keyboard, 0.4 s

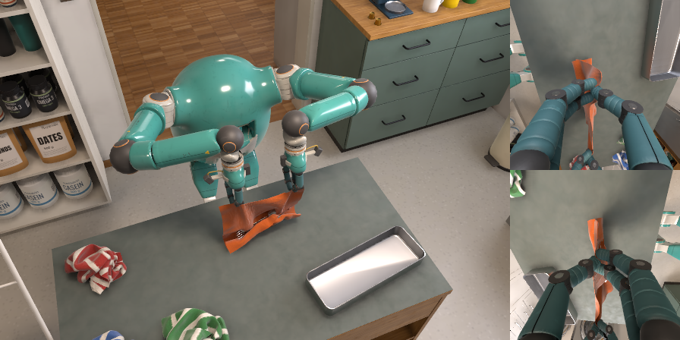R -59 1052 788, 4 99 -12, -33 13 94, 0, tips 0 1 144, 12 9 145, -12 3 147. L 111 1052 843, 4 99 -12, 32 -13 -94, 0, tips 0 2 145, 12 -5 147, -12 -9 145. Base. Camera 2101, -1 76 66, 100 1 0

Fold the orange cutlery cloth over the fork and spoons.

R> d3 f7 s11 i1 L> d3 f6 s9
